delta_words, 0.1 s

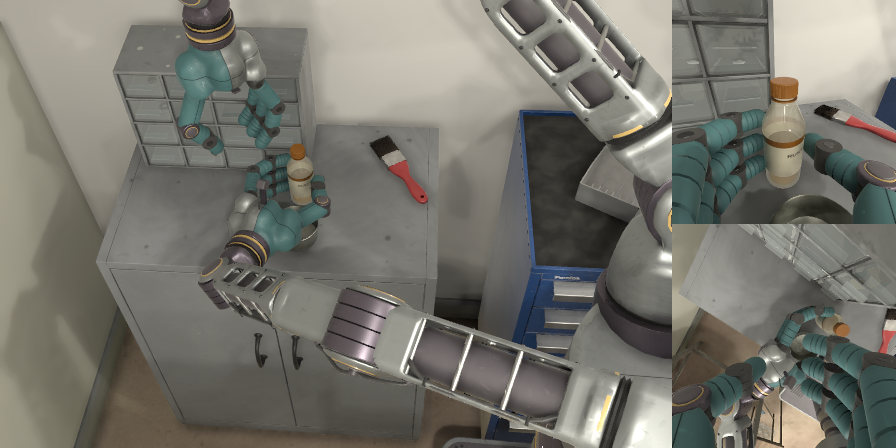R -243 1024 1024, 0 100 1, 86 -1 50, 50, tips 0 -40 232, 37 38 234, 0 38 234, -37 38 234. L -139 1247 1099, 36 21 91, 93 -1 -36, 51, tips 0 40 232, 37 -37 234, 0 -39 234, -37 -39 234. Camera 1317, -4 79 61, 100 5 0

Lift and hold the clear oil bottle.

R up 1 close 1t500500500i500500500m500500500r500500500 L left 2 up 12 close 15t500485496i500507498m500508498r500508498
